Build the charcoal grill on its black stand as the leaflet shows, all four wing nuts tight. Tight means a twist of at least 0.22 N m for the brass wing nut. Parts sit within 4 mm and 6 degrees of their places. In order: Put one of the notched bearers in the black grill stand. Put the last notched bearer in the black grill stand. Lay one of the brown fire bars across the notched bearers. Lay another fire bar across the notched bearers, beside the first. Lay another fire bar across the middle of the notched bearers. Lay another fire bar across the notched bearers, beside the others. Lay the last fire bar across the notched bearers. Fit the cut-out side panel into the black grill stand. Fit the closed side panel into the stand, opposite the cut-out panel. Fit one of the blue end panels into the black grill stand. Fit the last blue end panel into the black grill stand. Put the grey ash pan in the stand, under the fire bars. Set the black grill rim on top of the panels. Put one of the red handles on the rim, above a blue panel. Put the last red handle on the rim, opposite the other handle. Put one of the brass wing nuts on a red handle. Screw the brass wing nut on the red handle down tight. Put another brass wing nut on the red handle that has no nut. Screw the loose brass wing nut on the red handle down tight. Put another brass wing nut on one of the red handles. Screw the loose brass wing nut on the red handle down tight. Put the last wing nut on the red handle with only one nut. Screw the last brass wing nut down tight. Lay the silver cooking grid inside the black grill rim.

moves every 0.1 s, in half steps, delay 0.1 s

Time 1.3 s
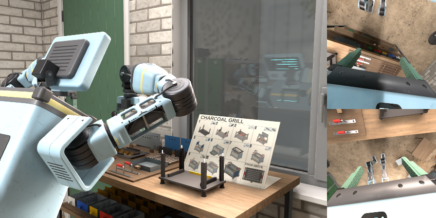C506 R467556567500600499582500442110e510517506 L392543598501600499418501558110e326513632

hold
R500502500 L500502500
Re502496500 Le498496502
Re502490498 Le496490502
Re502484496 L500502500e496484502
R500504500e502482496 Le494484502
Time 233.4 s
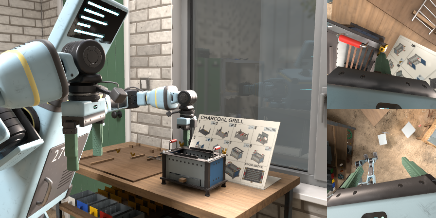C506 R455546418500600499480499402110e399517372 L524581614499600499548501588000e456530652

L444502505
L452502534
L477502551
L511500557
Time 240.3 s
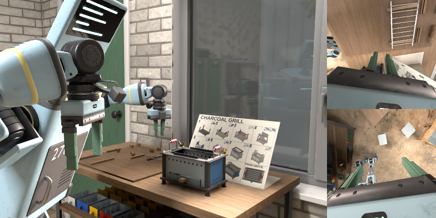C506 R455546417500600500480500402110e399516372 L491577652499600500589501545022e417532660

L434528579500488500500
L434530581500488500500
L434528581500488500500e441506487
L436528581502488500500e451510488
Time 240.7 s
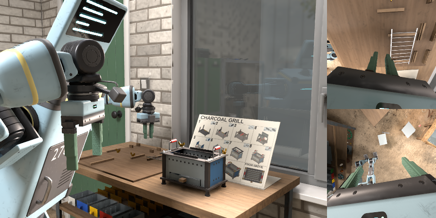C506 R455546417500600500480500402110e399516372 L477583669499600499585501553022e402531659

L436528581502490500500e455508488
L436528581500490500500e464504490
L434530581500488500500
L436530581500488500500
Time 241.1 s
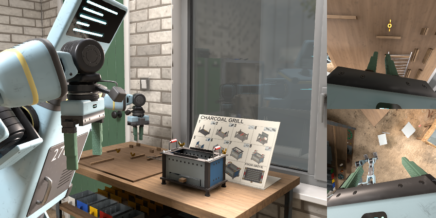C506 R455546417500600500480500402110e399516372 L463589687499600499580501560022e393533656

L434530581502488500500
L434528581502488500500
L434528581502490500500e500514500
L436528581500490500500e510516502
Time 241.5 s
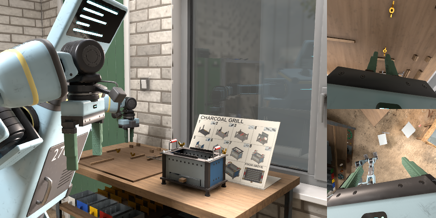C506 R455546417500600500480500402110e399516372 L448595705500600500575501567022e390534655

L438528581500488500500e516516503
L444524571502490500500
L459518554502494500500
L476512533502496500500
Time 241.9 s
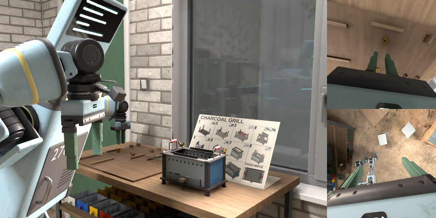C506 R455546418500600499480500402110e399516372 L435601721500600499569500572022e393537656

L491504514
hold
hold
L500500500
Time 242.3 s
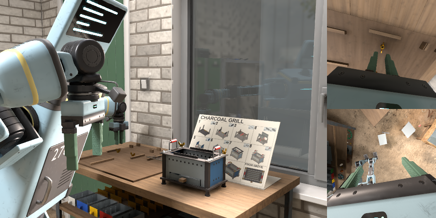C506 R455546417500600500480500402110e399516372 L433602724500600500569500573022e395538657

L498508504
L494522510500498500500
L492536510500496500500
L494544506
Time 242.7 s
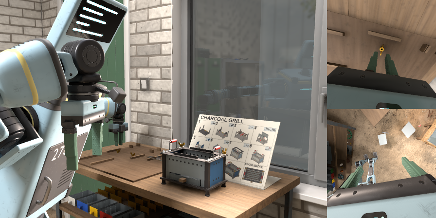C506 R455546417500600500480500402110e399516372 L432605725500600500568500574022e396539657

L498542504
L500534500
L500522500
L500510500
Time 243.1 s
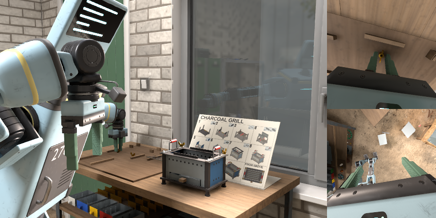C506 R455546417500600500480500402110e399516372 L432613725500600500567500574022e398543657

hold
hold
L500500500500500500478
hold
hold
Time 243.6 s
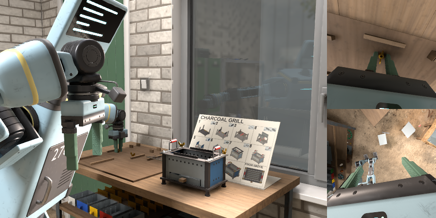C506 R455546417500600499480500402110e399516372 L432614725500600500567500574018e399544657

hold
L500496500
L500474496
L505450488
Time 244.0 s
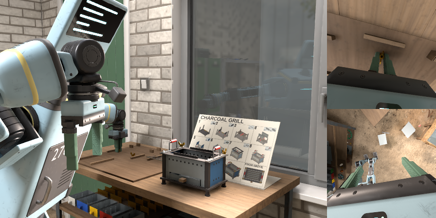C506 R455546418500600499480499402110e399516372 L432613725500600500567500574013e399543657

L524444463500504500500
L543452434500506500500
L554460419498508500500
L556466413498508500500
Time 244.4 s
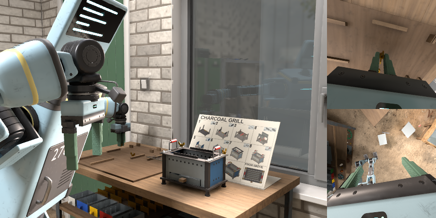C506 R455546417500600499480499402110e399516372 L438602716500600501569500572013e391538656

L556470413498508500500
L556472413498508500500e488494495
L558470413498508500500e496498498
L558470411498508500500
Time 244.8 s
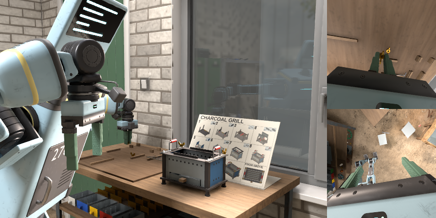C506 R455546417500600499480499402110e399516372 L450595697499600501574500568013e386534654

L558470411498508500500
L558470413498508500500
L558470413498508500500e524498509
L556470413498508500500e531502512
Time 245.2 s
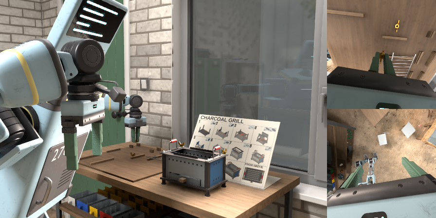C506 R455546417500600499480499402110e399516372 L463589678499600500578500563013e388532655

L558468413498508500500e541500514
L556470415500508500500e547496514
L556470415500508500500e553496513
L556470415500508500500e561498513
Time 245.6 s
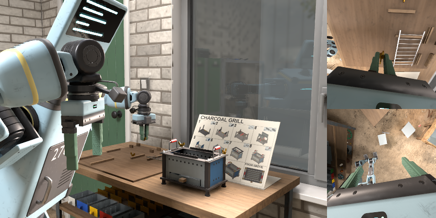C506 R455546417500600499480499402110e399516372 L475582659499600501581500558013e397532657

L556470415498508500500e572498512
L556468415498508500500e578500510
L556470415500508500500
L558468415500508500500
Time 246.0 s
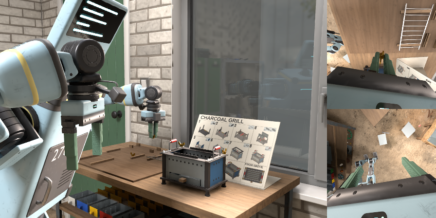C506 R455546418500600499480499402110e399516372 L487575640499600500585501553013e411532660

L556470415500508500500
L556472415500508500500
L556476413500508500500
L558480413500508500500
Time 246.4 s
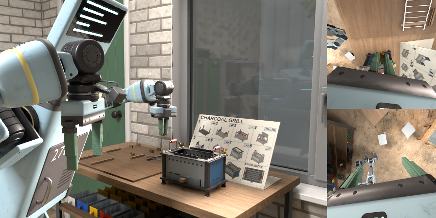C506 R455546417500600499480499402110e399516372 L500569622499600500588501548013e432531659

L560486413500508500500
L558490411500510500500
L558496411500510500500
L560498411500508498500e591494448
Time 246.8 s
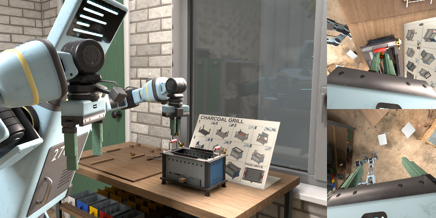C506 R455546417500600499480499402110e399516372 L512566602498600500591501542013e454531653

L560500411500508498500e585494444
L558498411500508498500e581494438
L558500411500508500500e577496432
L560498411500508500500e574494424
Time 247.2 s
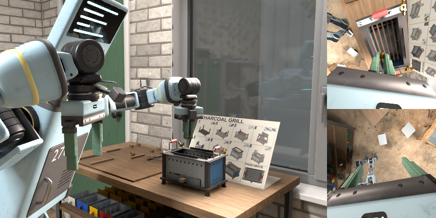C506 R455546417500600499480499402110e399516372 L525567583499600500593501537013e473530640

L558500411500508498500e568494419
L558504411498508498500e560496419
L554520419498508498500
L548532430500508498500
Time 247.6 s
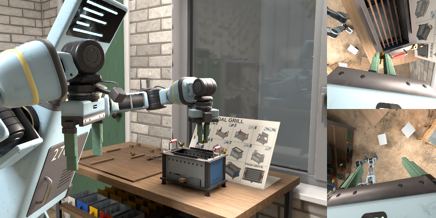C506 R455546417500600499480499402110e399516372 L538567563498600500595502531013e488529623

L528544457
L511546487
L502528500
L500510502
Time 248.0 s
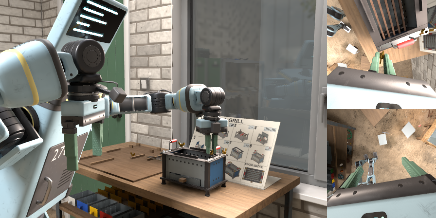C506 R455546417500600499480499402110e399516372 L543576556499600500596501529013e494532613

hold
hold
L490506507
L483510511
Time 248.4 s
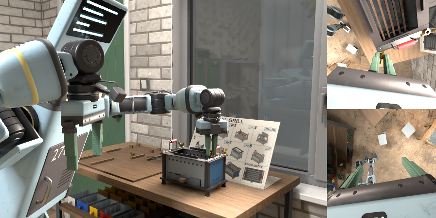C506 R455546417500600500480500402110e399516372 L543577556499600500596501528013e494533614

L488510509
L496508504
L500510500
L500510500
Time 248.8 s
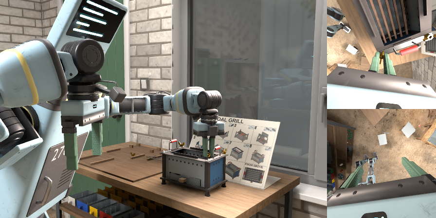C506 R455546418500600500480500402110e399516372 L541579557499600500596501528013e492534616

L500510500
L500510500500504500500
L500506500500530500500
L500502500500556500500e500494502
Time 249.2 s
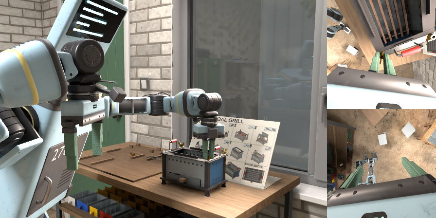C506 R455546418500600499480500402110e399516372 L541581557499600500597501525013e492535616

L500502500500568502500
L500502500500564502500
L502502500500540500500
L502502500500514500500
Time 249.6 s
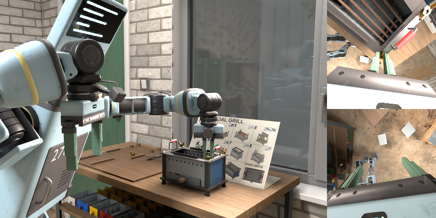C506 R455546417500600499480500402110e399516372 L541581557499600500598501479013e492534616

hold
L502502500500500500500
L502500500500506500500
L500498500500538500500
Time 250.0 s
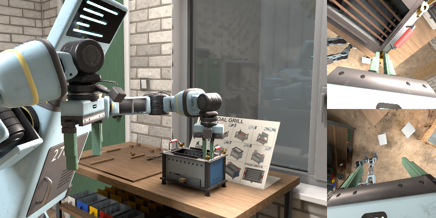C506 R455546417500600499480500402110e399516372 L541581557499600500597501476013e492534616

L498496500500566500500
L498496500500550502500
L500496500500520502500
hold
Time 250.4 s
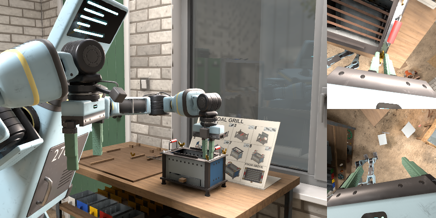C506 R455546418500600499480499402110e399516372 L540581557499600500584501445013e492535617

hold
L500496500500500500510
L500496500500500500506
hold
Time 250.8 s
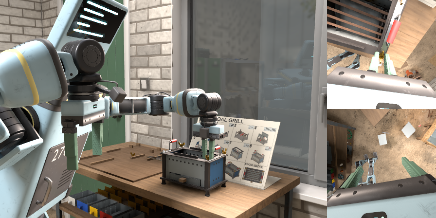C506 R455546417500600499480499402110e399516372 L541580557499600500583501445022e492535617

hold
L500498500
L498482500
L498466500e500478500
L498474500
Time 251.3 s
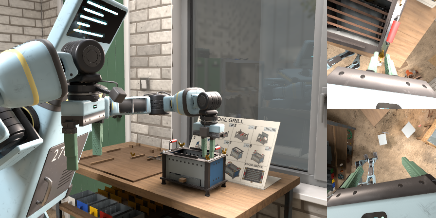C506 R455546417500600499480499402110e399516372 L540579557499600500583501445019e492534616

hold
hold
hold
L483500513500500500481
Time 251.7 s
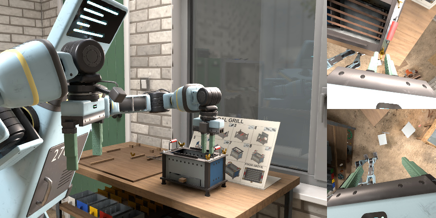C506 R455546417500600499480500402110e399516372 L540575557499600500583501445019e492531616

L469504524
L475522521
L494536510
L523526511
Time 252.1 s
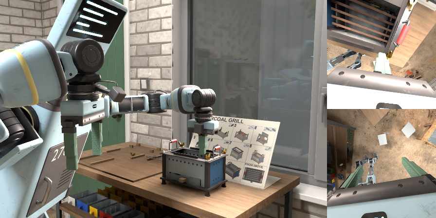C506 R455546418500600499480500402110e399516372 L536578561499600500583501445000e489533621

L547508516
L552500497
L544500468
L521500449
